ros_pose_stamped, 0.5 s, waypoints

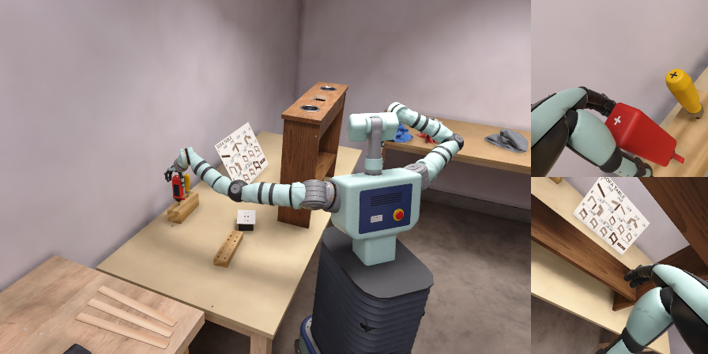R 441 -224 1092, 1 -3 -100, 85 53 -1, 81, tips 13 -21 98, 18 99 98, 3 100 99. L 588 707 922, 7 -1 -100, -78 -63 -5, 72, tips 13 3 104, 18 -82 105, 3 -82 105. Base. Camera -983 826 1787, 83 -30 -47, -32 -95 4
right_pose: {position: {x: 0.4406, y: -0.2239, z: 1.0918}, orientation: {x: 0.486, y: 0.874, z: -0.012, w: 0.011}}
right_gripper: {position: 0.0806}
right_thumb: {thumb_x: 0.0128, thumb_y: -0.0206, thumb_z: 0.0976}
right_index: {index_x: 0.0181, index_y: 0.0993, index_z: 0.0980}
right_middle: {middle_x: 0.0031, middle_y: 0.0997, middle_z: 0.0991}
left_pose: {position: {x: 0.5876, y: 0.7071, z: 0.9222}, orientation: {x: -0.902, y: 0.431, z: -0.032, w: 0.012}}
left_gripper: {position: 0.0723}
left_thumb: {thumb_x: 0.0132, thumb_y: 0.0032, thumb_z: 0.1042}
left_index: {index_x: 0.0175, index_y: -0.0816, index_z: 0.1053}
left_middle: {middle_x: 0.0034, middle_y: -0.0817, middle_z: 0.1051}
base: {forward: 0.0000, left: 0.0000, turn_left: 0.000}

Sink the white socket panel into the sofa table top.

right_thumb: {thumb_x: 0.0124, thumb_y: -0.0217, thumb_z: 0.0972}
right_middle: {middle_x: 0.0031, middle_y: 0.0996, middle_z: 0.0992}
left_pose: {position: {x: 0.5718, y: 0.6883, z: 0.9697}, orientation: {x: -0.902, y: 0.431, z: -0.032, w: 0.012}}
left_gripper: {position: 0.0721}
left_thumb: {thumb_x: 0.0133, thumb_y: 0.0030, thumb_z: 0.1043}
left_index: {index_x: 0.0173, index_y: -0.0817, index_z: 0.1052}
left_middle: {middle_x: 0.0033, middle_y: -0.0810, middle_z: 0.1055}
base: {forward: 0.0001, left: 0.0001, turn_left: -0.001}
